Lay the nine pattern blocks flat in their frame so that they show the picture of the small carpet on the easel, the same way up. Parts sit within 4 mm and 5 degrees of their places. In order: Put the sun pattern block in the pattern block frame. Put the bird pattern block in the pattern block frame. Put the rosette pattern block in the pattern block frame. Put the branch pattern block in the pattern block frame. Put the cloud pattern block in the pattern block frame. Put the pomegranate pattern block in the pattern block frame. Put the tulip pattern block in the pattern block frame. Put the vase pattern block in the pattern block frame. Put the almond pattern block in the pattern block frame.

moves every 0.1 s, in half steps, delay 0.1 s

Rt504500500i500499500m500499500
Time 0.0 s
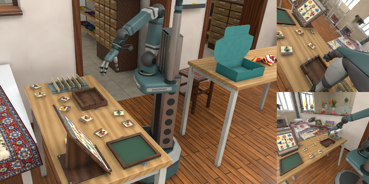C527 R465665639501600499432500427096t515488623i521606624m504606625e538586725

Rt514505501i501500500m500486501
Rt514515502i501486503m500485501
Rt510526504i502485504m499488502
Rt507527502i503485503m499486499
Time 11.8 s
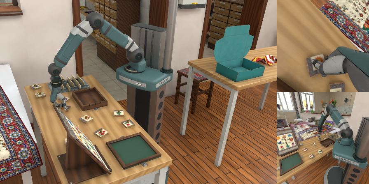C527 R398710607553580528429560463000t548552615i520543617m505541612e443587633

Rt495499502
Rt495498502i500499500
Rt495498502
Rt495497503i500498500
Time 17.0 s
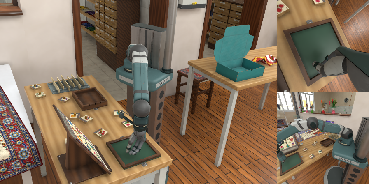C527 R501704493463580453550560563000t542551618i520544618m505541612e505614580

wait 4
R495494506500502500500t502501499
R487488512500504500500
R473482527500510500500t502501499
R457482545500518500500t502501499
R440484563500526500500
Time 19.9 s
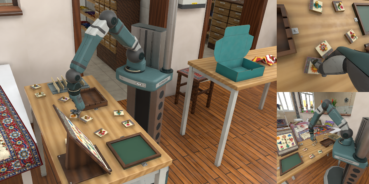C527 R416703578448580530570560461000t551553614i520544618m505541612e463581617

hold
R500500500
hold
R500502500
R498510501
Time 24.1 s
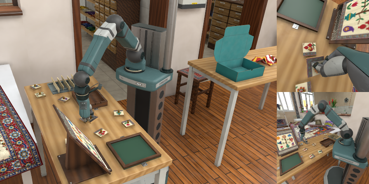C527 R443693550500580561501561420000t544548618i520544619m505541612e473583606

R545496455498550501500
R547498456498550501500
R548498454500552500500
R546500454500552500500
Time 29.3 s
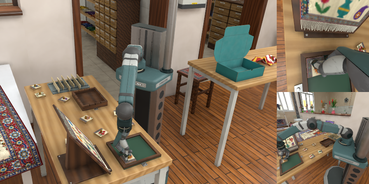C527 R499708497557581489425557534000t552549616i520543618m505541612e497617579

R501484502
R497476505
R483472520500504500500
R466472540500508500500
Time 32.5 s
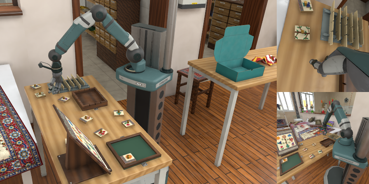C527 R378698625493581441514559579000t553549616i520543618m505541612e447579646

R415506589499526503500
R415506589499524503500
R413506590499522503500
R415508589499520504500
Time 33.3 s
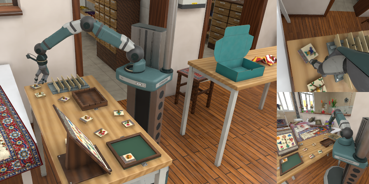C527 R343701661474580446537560571000t553549616i520543618m505541612e429599663

R470512532
R484512517501504502500
R492506507
hold
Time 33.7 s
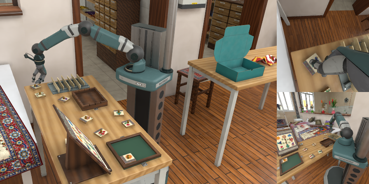C527 R337704667471580447539560570000t553549616i520543618m505541612e424607666

hold
hold
R499510498
R499520498
R499526498
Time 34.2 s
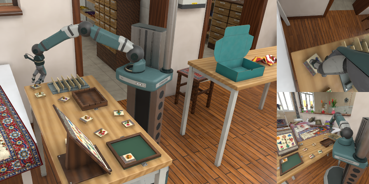C527 R337705667471580447539560570000t553549616i520543618m505541612e424608666

R500522500
R500516500
R500510500
R500506500
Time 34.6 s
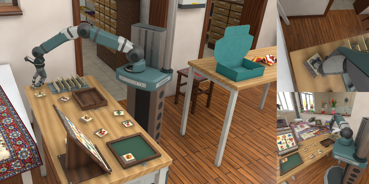C527 R337709666471580447539560570000t553549616i520543618m505541612e423610666

hold
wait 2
Rt496500502
hold
Rt496500501
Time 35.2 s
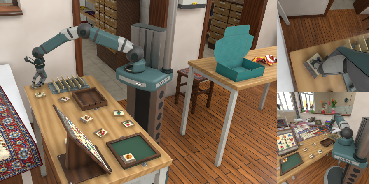C527 R337710666471580447539560570000t551549617i520543618m505541612e423611666

Rt497500501
Rt497500501
Rt496500501
Rt496500501
hold
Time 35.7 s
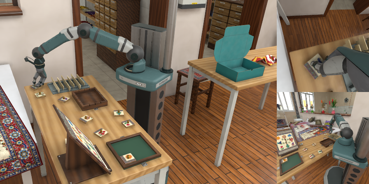C527 R337710666471580447539560570000t546549618i520543618m505541612e423611666

hold
R500490500
R503478497
R518464484500498500500t498501500
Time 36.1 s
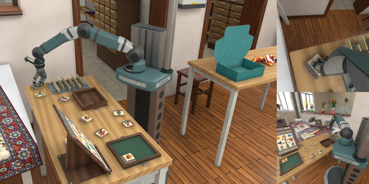C527 R337709666471580447539560570000t545548618i520543618m505541612e423610666

R535456466500496500500
R557456442500494500500
R577464424500492500500i500499499
R589472416500492500500
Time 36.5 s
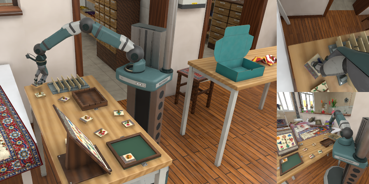C527 R344701660472580447537560571000t545549618i520543618m505541612e428599663

R594478412499490498500
R594482410499488498500
R594486410499488498500
R594488410499486498500
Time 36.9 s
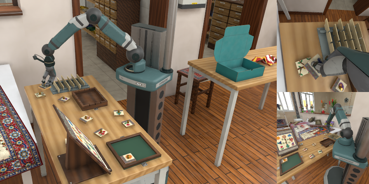C527 R363697642475580445532560573000t545549618i520543618m505541612e440584655

R594490412499484498500
R592490411500482500500
R592492411500482500500
R594492410499480498500
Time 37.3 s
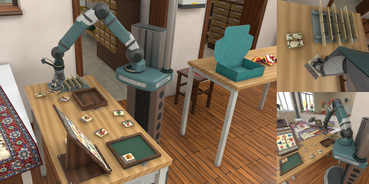C527 R383694624481580443524560576000t545549618i520543618m505541612e452575647

R594494412501478497500
R594496410499476498500
R592496411500476500500
R590496411500476500500
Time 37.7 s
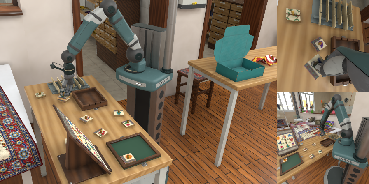C527 R404693605490580441513560579000t545549618i520543618m505541612e463569640

R592496411500474500500
R592498411500472500500
R592498411500472500500
R591500409500472500500
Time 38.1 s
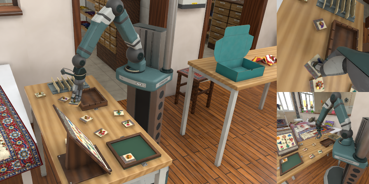C527 R424693587501580440498560580000t545549618i520543618m505541612e472567634

R589500409500472500500
R589500409500474500500
R591500409500474500500
R591502409500474500500
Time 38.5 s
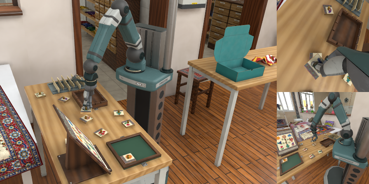C527 R443693569512580441483560578000t545549618i520543618m505541612e479567627

R590504407500474500500
R590504407500476500500
R590506407500478500500
R590506407500480500500
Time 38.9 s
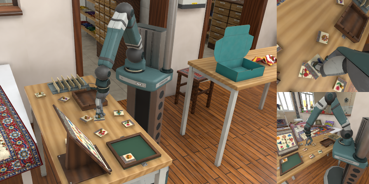C527 R463693551523580444470560574000t545549618i520543618m505541612e485571618

R590508407500480500500
R590508407500482500500
R592510406498484501500
R590512407498486501500
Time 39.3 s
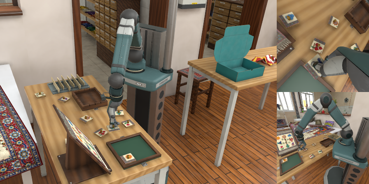C527 R483695533531580449460560569000t545549618i520543618m505541612e493577607

R589516409498486501500
R585518415500488500500
R577520424498490501500
R562522437498494501500
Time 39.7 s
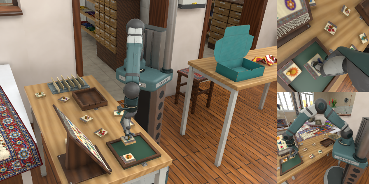C527 R502698515535580452453560565000t545549618i520543618m505541612e501587595

R548524452498496501500
R528522470
R512518486
R505510494
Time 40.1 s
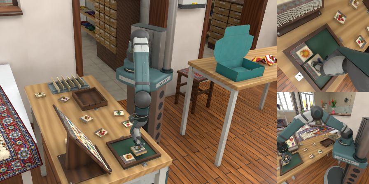C527 R513703504537580453451560563000t545549618i520543618m505541612e506597589

hold
R500500500500498500500
hold
hold
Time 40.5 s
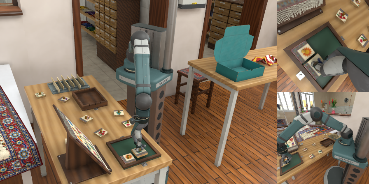C527 R514704504537580453451560563000t545549618i520543618m505541612e507598588

R498504501498502501500
R496508501498504501500
R498510501
R499508498
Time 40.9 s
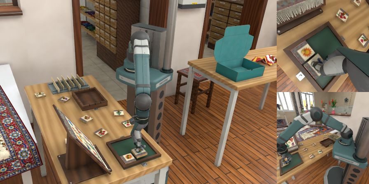C527 R513705504537580452451560563000t545549618i520543618m505541612e506598588

R499506496
R496506495
R496508495
R499510496
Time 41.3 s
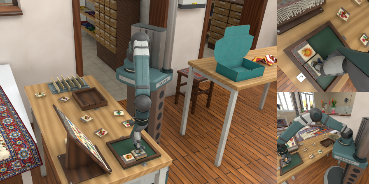C527 R513706503537580452452561563000t545549618i520543618m505541612e506600587

R499510496
R499508498
hold
hold
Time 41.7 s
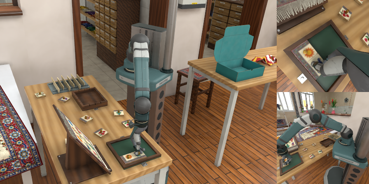C527 R513709502537580452452561563000t545549618i520543618m505541612e506601586

hold
Rt503501499
R500500500
hold
Rt502500499
Rt503500499
Rt502500499
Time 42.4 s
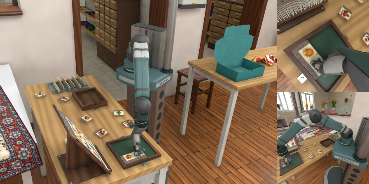C527 R513709502537580452452561563000t549549617i520543617m505541612e506602586

hold
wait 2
R500498500
R501494502
R501484502
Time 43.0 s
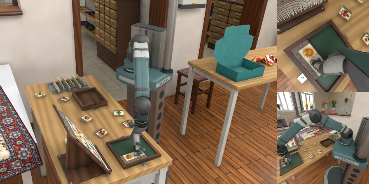C527 R513708502536580452452561563000t551549616i520543618m505541612e506601586

R499476503
R486468515500496500500
R468466533500492500500
R446470557500488500500
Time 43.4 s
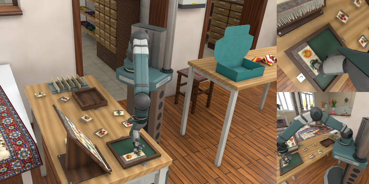C527 R511703504537580452450561562000t551549616i520543617m505541612e506598588

R430476572500486500500
R421484581500486500500
R420488586502486499500
R420492586502486499500
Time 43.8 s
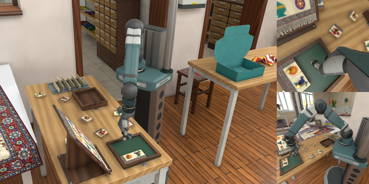C527 R497699519542579456445561557000t551549616i520543617m505541612e499586597

R419494584502486499500
R419496584502488499500
R419498584500490500500
R421500583500490500500
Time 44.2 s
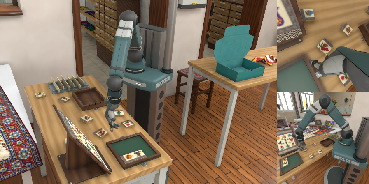C527 R480698537546580460439560552000t551549616i520543617m505541612e491578606

R421502583502492499500
R421502583502494499500
R419504584500494500500
R421506583500494500500
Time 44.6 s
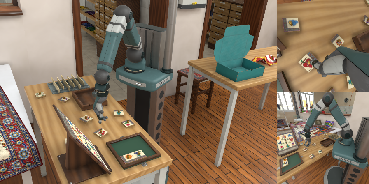C527 R463698554548580463436560548000t551549616i520543617m505541612e483573615

R423508583
R428512577502498499500
R433514569500498500500
R446516557500498500500
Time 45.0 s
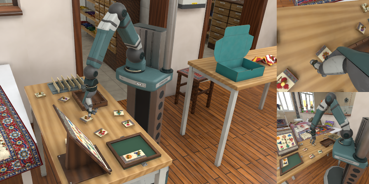C527 R447700571549580465435560547000t551549616i520543617m505541612e475571622

R459516544
R473516527
R486516515
hold
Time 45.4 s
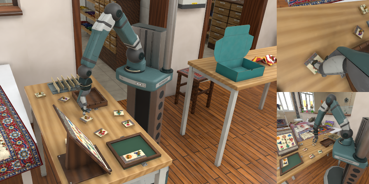C527 R439703579549580465435560546000t551549616i520543617m505541612e469572625

hold
R500500500
hold
R500502500
R500510500
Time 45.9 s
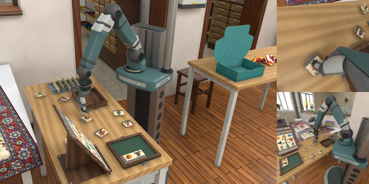C527 R438704579549580465435560546000t551549616i520543617m505541612e468573625

R501520497
R499524498
R500522500
R500516500
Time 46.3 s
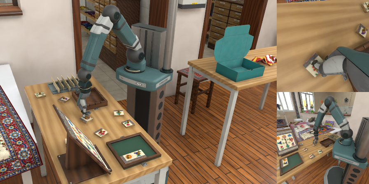C527 R438708579549580465435560546000t551549616i520543617m505541612e467575623

R500512500
hold
hold
hold
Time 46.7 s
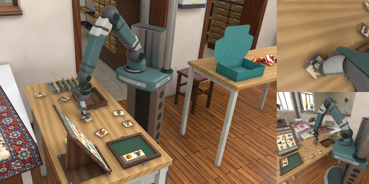C527 R438710579549580465435560546000t551549616i520543617m505541612e465576621

Rt496500502
hold
Rt496500501
Rt496500501
Rt496500501
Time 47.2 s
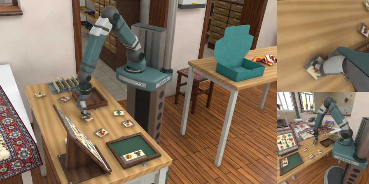C527 R438710579549580465435560546000t547549618i520543617m505541612e466576621

Rt495500501
hold
Rt495501501
Rt495501501
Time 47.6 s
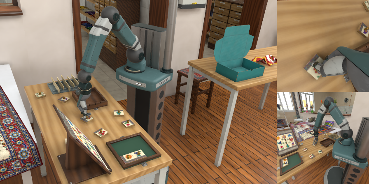C527 R438710579549580465435560546000t545549618i520543617m505541612e466576621

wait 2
R500490500t497501500
R502476499
R509458489
R521446474500502500500t497500501
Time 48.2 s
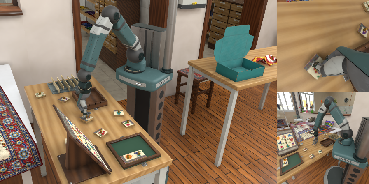C527 R438708579549580465435560546000t544549618i520543618m505541612e467575623

R539446450500504500500
R554454431500508500500t498500501
R564464417500510500500
R569474412502510499500
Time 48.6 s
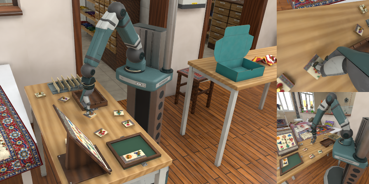C527 R446697570548580463436560548000t545548619i520543618m505541612e475570624

R570480409500512500500
R569488412500514500500
R569492412500514500500
R570496409500514500500
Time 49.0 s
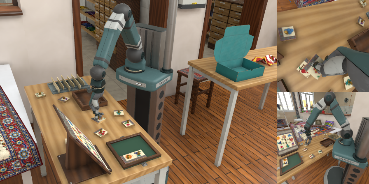C527 R461693551544580460441560554000t545548619i520543618m505541612e482572617

R570500409500516500500
R571506411500518500500
R571510411498520501500
R569514412498520501500
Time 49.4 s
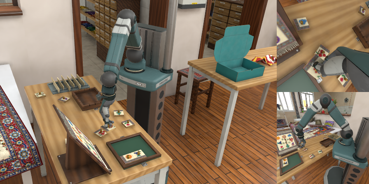C527 R476693532540580455448560561000t545548619i520543618m505541612e489577607

R564520417498520501500
R557528428500518500500
R545532442500514500500
R533534458498510501500
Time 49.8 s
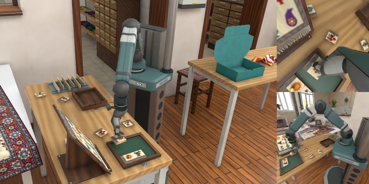C527 R489697515533580450457560568000t545548619i520543618m505541612e495587596

R518528478498506501500
R508522491
R501512497
hold
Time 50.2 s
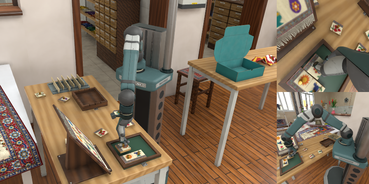C527 R494703509530580448460560570000t545548619i520543618m505541612e498594591

hold
hold
hold
R502504499498504501500
R502510499498508501500
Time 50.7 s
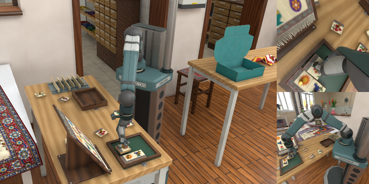C527 R494704509530580448460560569000t545548619i520543618m505541612e498594590

R502512499
R500510500
R499506496
R498504494
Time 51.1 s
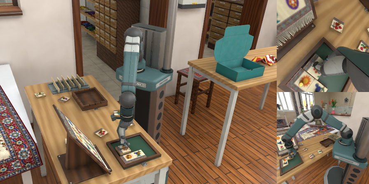C527 R495706508528580446463561570000t545548619i520543618m505541612e498595590

R498508494
R497510497
R497510499
R499508498
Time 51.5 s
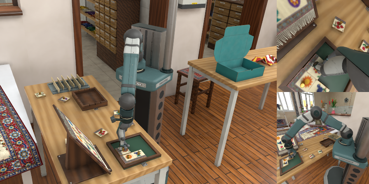C527 R494708507528580446463561570000t545548619i520543618m505541612e498597589

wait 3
Rt502501499
hold
Rt502501499
Rt502500500
Rt503500499
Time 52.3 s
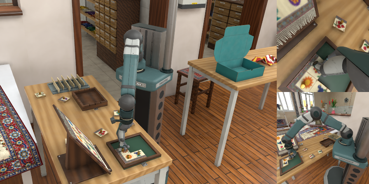C527 R494709507528580446463561570000t547549618i520542617m505541612e498597588

Rt503500499
hold
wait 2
R500498500
R501494502
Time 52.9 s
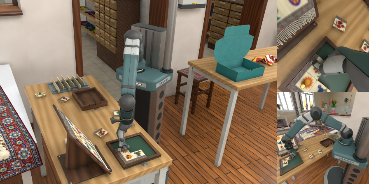C527 R494709507528580446463561570000t551549617i520542617m505541612e498597588

R501484502
R499476503
R484472515500498500500
R465470536500496500500
